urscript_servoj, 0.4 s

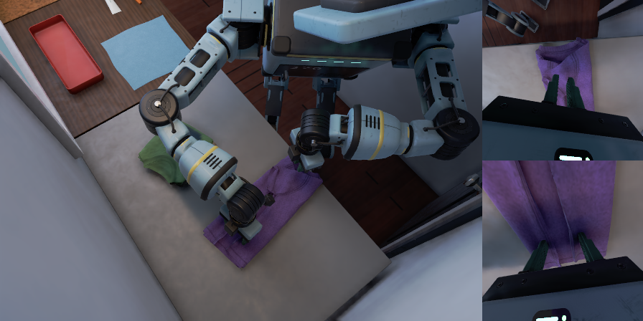R joints 115 40 -93 91 -103 83 -84, 581 -240 798, 10 -9 -99, 69 73 0, 60. L joints 125 3 -91 101 94 -88 28, 398 -68 883, -1 -1 -100, 93 36 -1, 16. Torso joints 346. Base. Camera 839 -245 1827, -43 1 -90, -3 100 2
servoj([2.0072, 0.6932, -1.6266, 1.5856, -1.7914, 1.4569, -1.4665]) # right
rq_move(116) # right
servoj([2.1879, 0.0608, -1.5960, 1.7567, 1.6416, -1.5301, 0.4938]) # left
rq_move(217) # left
set_torso([0.346])
set_base([0.000, 0.000, 0.0000])

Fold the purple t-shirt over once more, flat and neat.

servoj([2.0171, 0.7202, -1.6044, 1.6060, -1.7689, 1.4610, -1.4341]) # right
rq_move(139) # right
servoj([2.1838, 0.0575, -1.5928, 1.7247, 1.6377, -1.5338, 0.3937]) # left
rq_move(180) # left
set_base([0.000, 0.000, 0.0005])
